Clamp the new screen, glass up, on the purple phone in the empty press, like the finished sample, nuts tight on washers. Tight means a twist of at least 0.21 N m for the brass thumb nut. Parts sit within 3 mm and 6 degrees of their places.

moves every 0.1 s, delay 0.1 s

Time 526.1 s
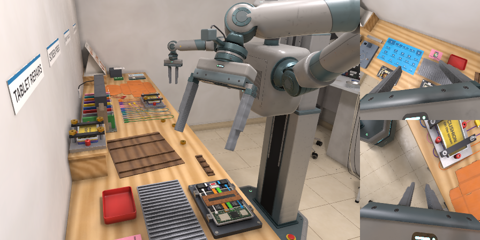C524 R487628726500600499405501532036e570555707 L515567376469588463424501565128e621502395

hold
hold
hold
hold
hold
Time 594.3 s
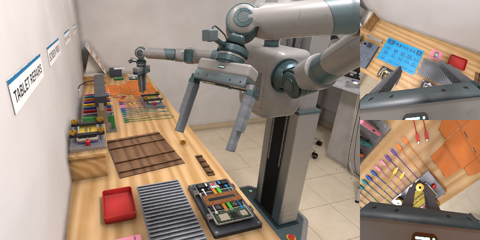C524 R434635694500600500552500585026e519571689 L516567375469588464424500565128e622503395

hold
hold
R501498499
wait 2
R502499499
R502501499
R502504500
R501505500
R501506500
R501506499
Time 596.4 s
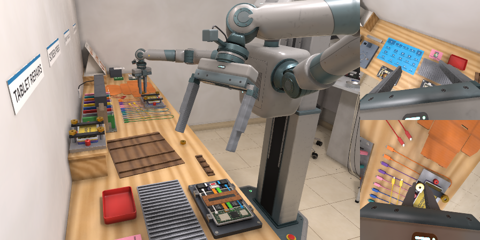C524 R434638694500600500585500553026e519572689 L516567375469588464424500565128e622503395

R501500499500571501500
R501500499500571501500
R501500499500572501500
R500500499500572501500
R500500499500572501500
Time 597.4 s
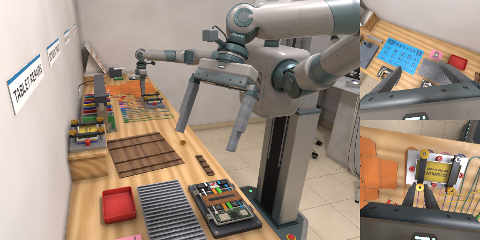C524 R434638694500600500520500402026e519573689 L516567375469588464424500565128e622503395

R500500500500532500500
R500500500500527500500
R500500500500525501500
R500500500500527501500
R500500500500538500500
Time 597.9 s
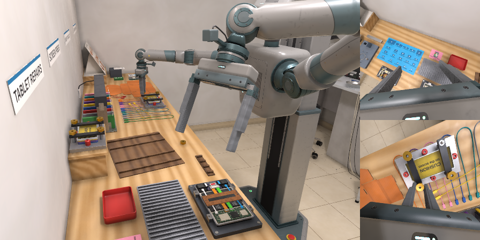C524 R434638694500600500476500403026e519574689 L516567375469588464424500565128e622503395

R500500500500552500500
R500500500500563500500
R500500501501569500500
R500500501501571500500
R500500501501571500500
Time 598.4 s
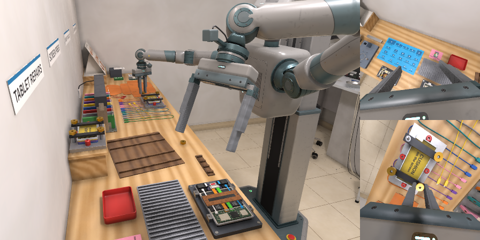C524 R434638694500600500417500445026e519574689 L516567375469588464424500565128e622503395

R500500501500572500500e499500499
R500500501500572500500
R501500501500572500500
R501500501500572500500
R501500501500572500500
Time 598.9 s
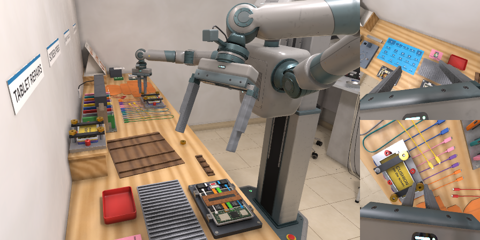C524 R434638694500600500407500538026e519574689 L516567375469588464424500565128e622503395

R501500501500570500500
R501500500500562500500
R501500500500551500510
R501500500500534500500
R501499500500520500500
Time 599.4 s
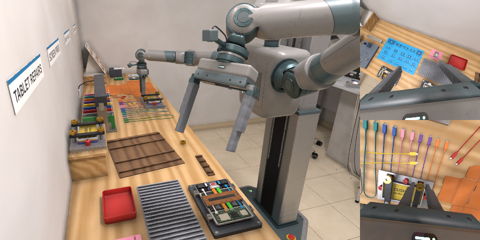C524 R434638694500600500467500594036e519575689 L516567375469588464424500565128e622503395

hold
hold
hold
hold
hold
R501499500500488500500
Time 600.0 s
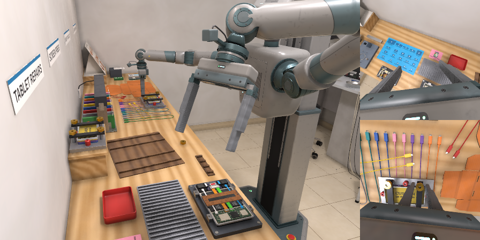C524 R434638694500600500479500598036e519575689 L516567375469588464424500565128e622503395

R501499500500474500500
R501499500500455500500
R501499499500441500500
R501499499500432500500
R501498499500428500500
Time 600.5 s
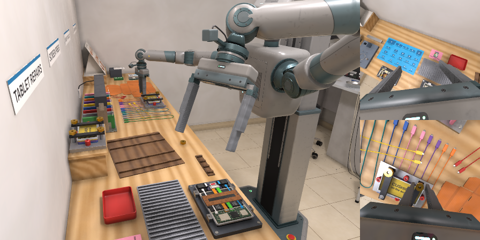C524 R434638694500600500443500582036e519575689 L516567375469588464424500565128e622503395

R501498500500426500500
R501498500500425500500
R501499500500425500500
R501499500500425500500
R501499499500426501500
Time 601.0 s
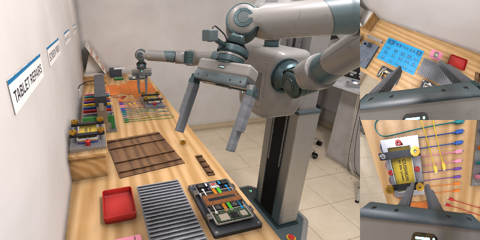C524 R434638694500600500401500487036e519574688 L516567375469588464424500565128e622503395

R501499499500426501500
R501498500500426500500
R501499500500425500500
R501499500500425500500
R501499500500425500500
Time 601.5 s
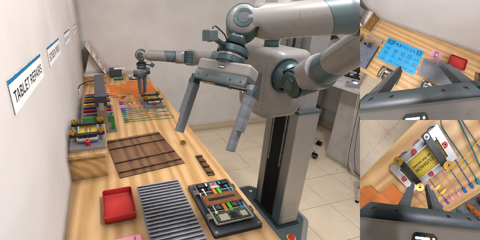C524 R434638694500600500459500409036e519574689 L516567375469588464424500565128e622503395

R501498500500425500500
R501498500500425500500
R501498500500426500500
R501499500500426500500
R501499499500426500500
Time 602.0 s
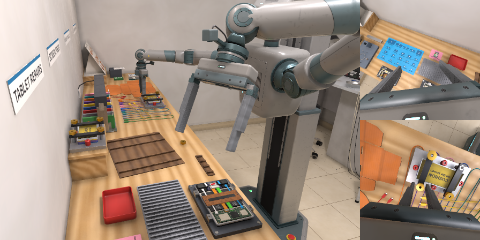C524 R434638694500600500547500412036e519574689 L516567375469588464424500565128e622503395

R501499499500425500500
R501498499500425500500
R501498500500425500500
R501499500500425500500
R501499500500425500500
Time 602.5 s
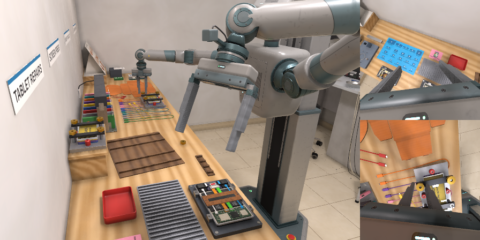C524 R434638694500600500600500504036e519573689 L516567375469588464424500565128e622503395

R501499500500426500500
R501498500500427500500
R501499500500436500500
R501499500500447500485
R501499500500464500500
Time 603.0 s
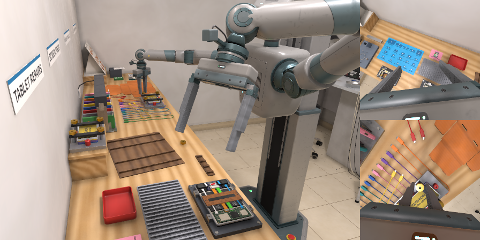C524 R434638694500600500560500580036e519573689 L516567375469588464424500565128e622503395

R501498500500479500500
hold
R501498500500497500492
R501499500500499500500
hold
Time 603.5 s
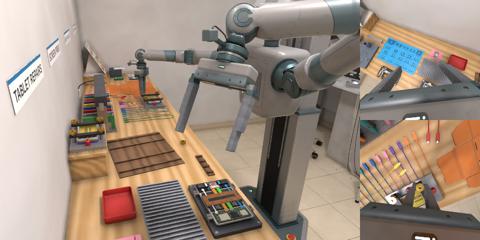C524 R434638694500600500532500595026e519573689 L516567375469588464424500565128e622503395

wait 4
R501499500500512500500
R501499500500527500500
R501499500500545500500e499499499
R501499500500559500500
R501499500500568500500
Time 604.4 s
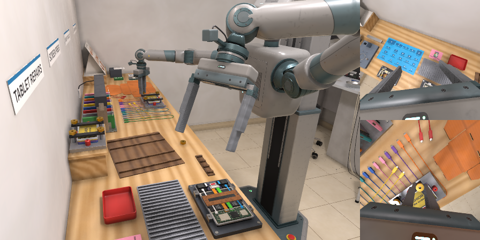C524 R434638694500600500552500585026e519573689 L516567375469588464424500565128e622503395

R501499499500570500500
R501499499500559500500
R501499499500545501500
R501499499500533501500
R501499499500528500500
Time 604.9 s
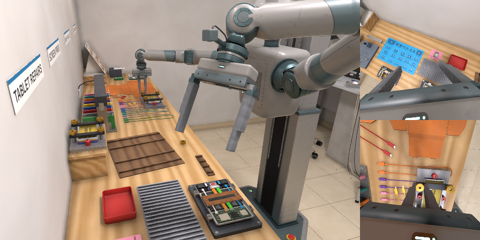C524 R434638694500600500598500519026e519573689 L516567375469588464424500565128e622503395

R501499499500526500500
R500499499500527500500
R500499499500539500500
R500499499500554500500
R500499499500566501500
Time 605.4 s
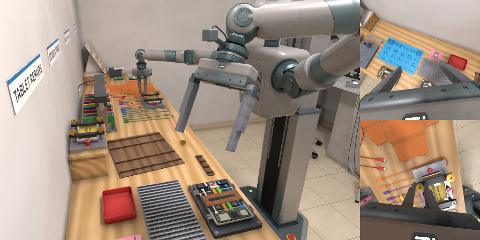C524 R434638694500600500599500484026e519573689 L516567375469588464424500565128e622503395

R500499499500572501500
R500499499500574501500
R500499500500574501500
R499499500500574501500
R499499500500574500500
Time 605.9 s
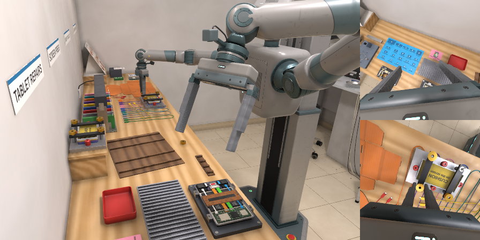C524 R435638694500600500540500408026e519573689 L516567375469588464424500565128e622503395

R499499500500575500500
R499499500500575501500
R499499500501575501500e499498500
R499499501501575501500
R499499501501575501500
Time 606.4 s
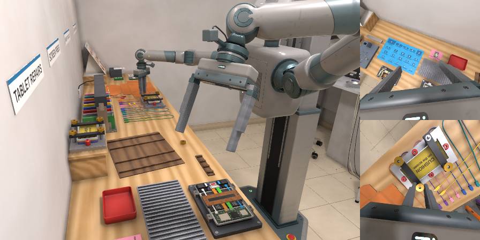C524 R435638694501600500444500417026e519574688 L516567375469588464424500565128e622503395

R499499501501575501500
R500499501501575500500
R500499501501575500500
R500499501500575500500
R500499501500574500500
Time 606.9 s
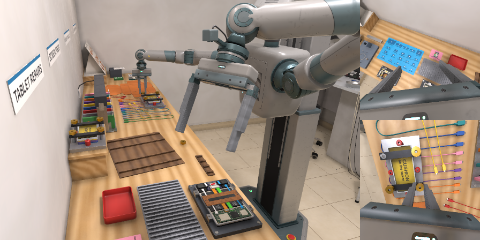C524 R434638694500600500400500505026e519574689 L516567375469588464424500565128e622503395

R500499501500574500500
R501499501500573500500
R501499501500565500500
R501499501500553500510
R501499501500536500500
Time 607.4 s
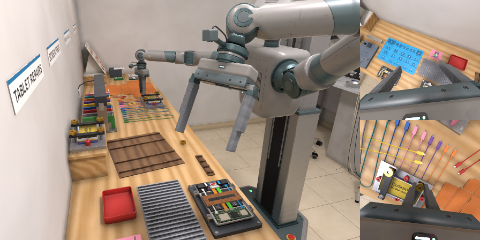C524 R434638694500600500449500586026e519574689 L516567375469588464424500565128e622503395

R501498500500521500500
hold
hold
hold
R501499500
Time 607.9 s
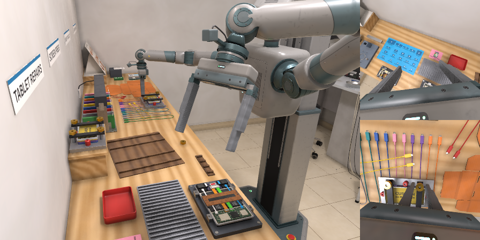C524 R434638694500600500479500598036e519575689 L516567375469588464424500565128e622503395

hold
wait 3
R501499499500488500500
R501499499500474500500
R501499500500455500500
R501498500500441500500
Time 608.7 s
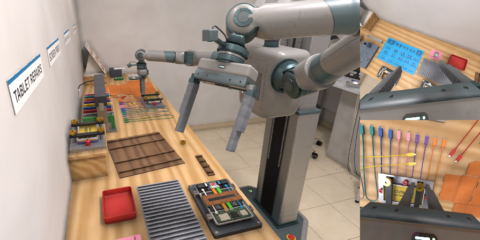C524 R434639694500600500464500593036e519575688 L516567375469588464424500565128e622503395

R501498500500432500500
R501498499500428500500
R501499500500426501500
R501499500500425501500
R501499500500425501500
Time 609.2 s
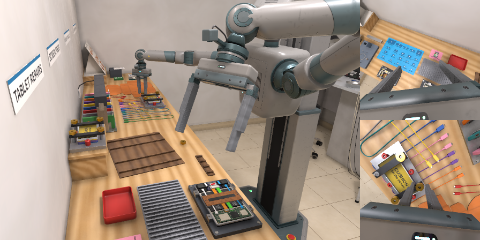C524 R434638694500600499404500527036e519574688 L516567375469588464424500565128e622503395

R501499500501425500500
R501498500501426500500
R501498500500426500500
R501498499500426500500
R501499499500425500500
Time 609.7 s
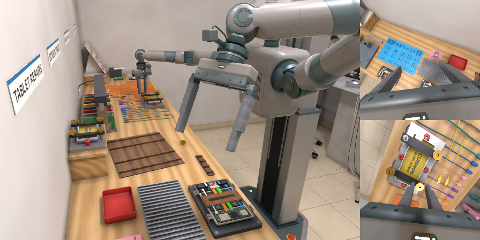C524 R434638694500600500420500440036e519574688 L516567375469588464424500565128e622503395

R501499499500425501500
R501499500500425500500
R502498500500425500500
R501498500500425500500
R501499500500426500500
